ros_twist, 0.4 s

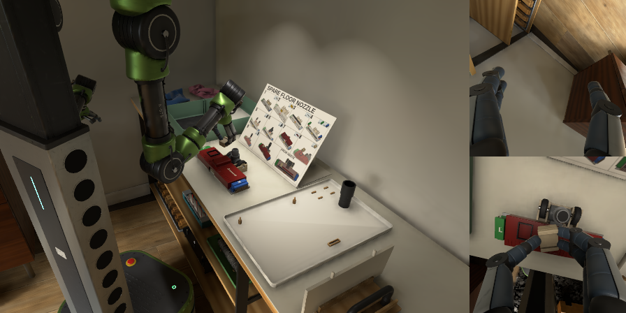R 447 -217 909, 16 -5 -99, -17 -99 2, 23, tips 0 -19 143, 12 22 146, -12 21 146. L 282 427 853, 33 35 -88, -94 6 -33, 126, tips 0 75 145, 12 -74 147, -12 -74 147. Base. Camera -496 -797 1529, 74 41 -53, 50 -86 2

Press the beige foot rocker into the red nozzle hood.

right_twist: {linear: {x: 0.011, y: 0.092, z: -0.036}, angular: {x: 0.04, y: 0.23, z: -0.49}}
right_gripper: {position: 0.009}
right_thumb: {thumb_x: 0.000, thumb_y: 0.000, thumb_z: 0.000}
right_index: {index_x: 0.000, index_y: 0.000, index_z: 0.000}
right_middle: {middle_x: 0.000, middle_y: 0.000, middle_z: 0.000}
left_twist: {linear: {x: 0.000, y: 0.000, z: 0.000}, angular: {x: 0.00, y: 0.00, z: 0.00}}
left_gripper: {position: 0.126}
left_thumb: {thumb_x: 0.000, thumb_y: 0.000, thumb_z: 0.000}
left_index: {index_x: 0.000, index_y: 0.000, index_z: 0.000}
left_middle: {middle_x: 0.000, middle_y: 0.000, middle_z: 0.000}
cmd_vel: {linear: {x: 0.000, y: 0.000}, angular: {z: 0.000}}
